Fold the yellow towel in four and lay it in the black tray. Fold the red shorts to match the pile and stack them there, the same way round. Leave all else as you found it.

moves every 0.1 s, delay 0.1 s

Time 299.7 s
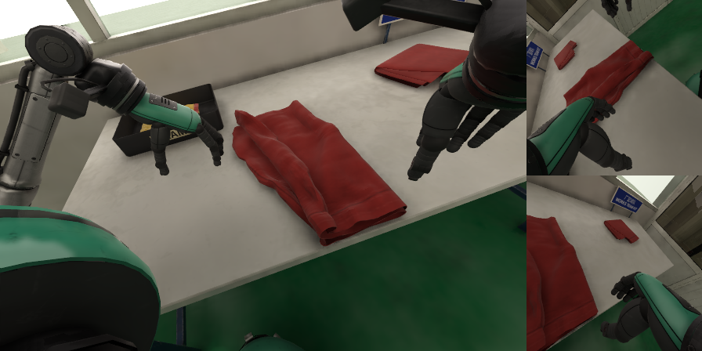C546 R544550300496600503562500578052t515513624i521580625m504580625r488581622l472583609e599503227 L455562323483598495407483469083t515503625i521405625m504404625r487403621l472403606e388562280 E533533

B514479549
B517475558
B520472566
B522469573
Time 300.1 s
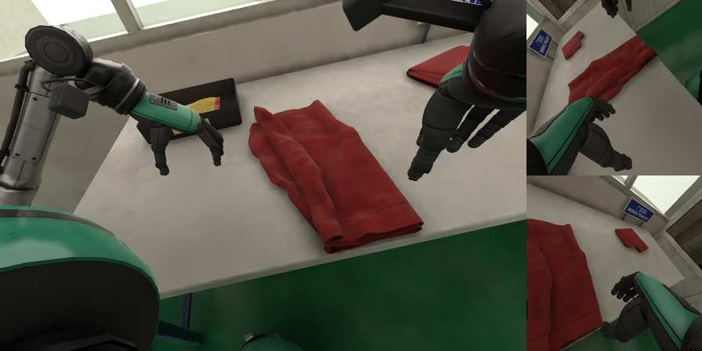C546 R544550300496600503562500578052t515513624i521580625m504580625r488581622l472583609e598503225 L455562323483598495407482469083t515503625i521405625m504404625r487403621l472403606e388562283 E533533

B523467579
B524465583
B526464585
B526464585
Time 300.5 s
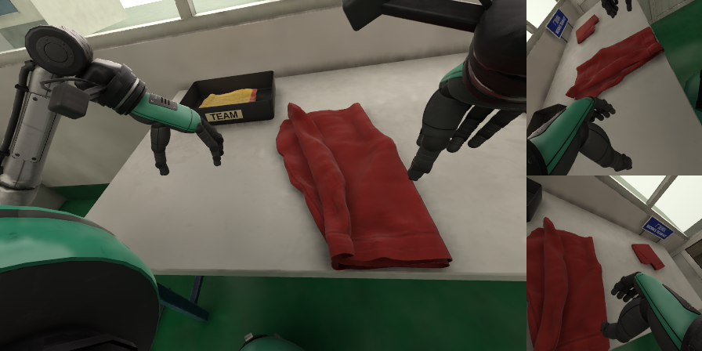C546 R544550300496600503562500578052t515513624i521580625m504580625r488581622l472583609e597503224 L455562323483598495407482469083t515503625i521405625m504404625r487403621l472403606e388562284 E533533

B526465583
B524466581
B523468577
B521471571
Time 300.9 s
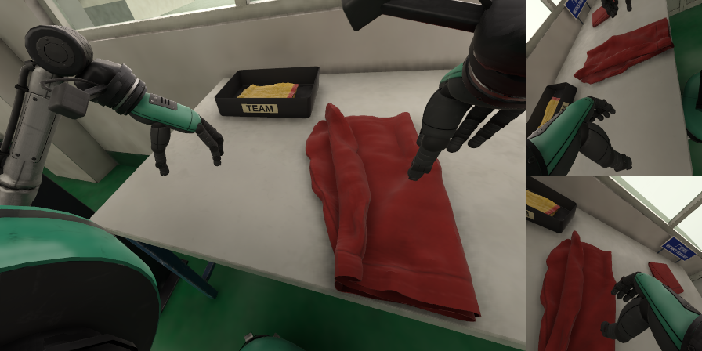C546 R544550300496600503562500578052t515513624i521580625m504580625r488581622l472583609e597503224 L455562323483598495407482469083t515503625i521405625m504404625r487403621l472403606e388562283 E533533

B519474562
B516477554
B512481544
B509485534
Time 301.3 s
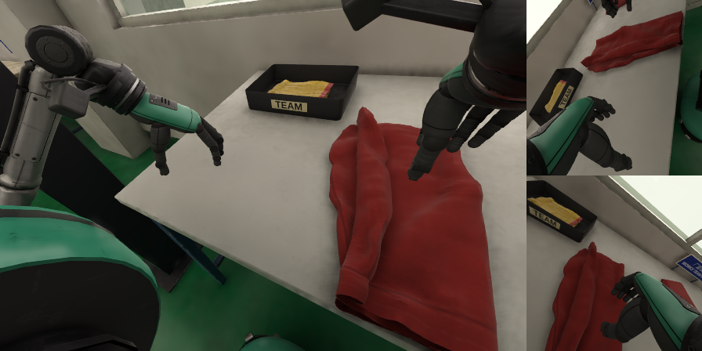C546 R544550300496600503562500578052t515513624i521580625m504580625r488581622l472583609e598503225 L455562323483598495407482469083t515503625i521405625m504404625r487403621l472403606e387562282 E533533

B506490522
B503495511
hold
hold
